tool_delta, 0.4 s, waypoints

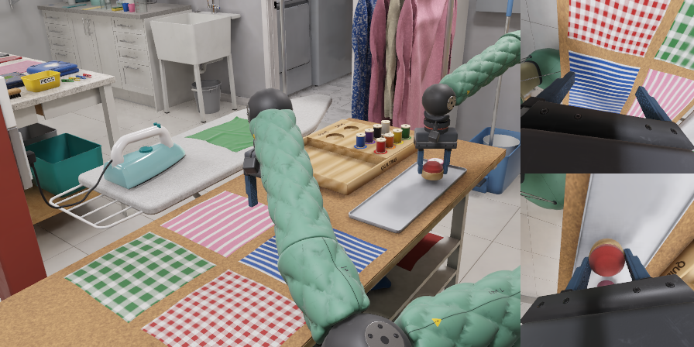R 462 661 1392, 0 100 0, -99 0 14, 58. L 1 524 954, 0 100 0, -75 0 66, 110. Base. Camera 706, -2 42 91, 100 5 0

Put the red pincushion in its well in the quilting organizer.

R489510429500500500494 L500499500 B500500500
